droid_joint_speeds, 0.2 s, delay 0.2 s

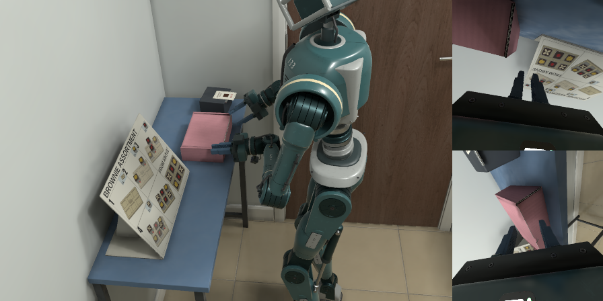R joints -27 44 -11 117 20 -18 -60, 395 -250 77, 80 34 -50, -55 6 -83, 46. L joints 16 7 -79 89 -66 -85 96, 410 -11 99, 98 14 -13, -15 99 -3, 16. Torso joints 493. Base. Camera -104 1393 1273, 25 -74 -62, -96 -27 -6

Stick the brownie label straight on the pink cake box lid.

[-0.20, 0.14, 0.53, 0.06, -0.07, -0.31, 0.13, 0.58, 0.00, 0.00, 0.00, 0.00, 0.00, 0.00, 0.00, 0.85, 0.000, 0.000, 0.000, 0.00]
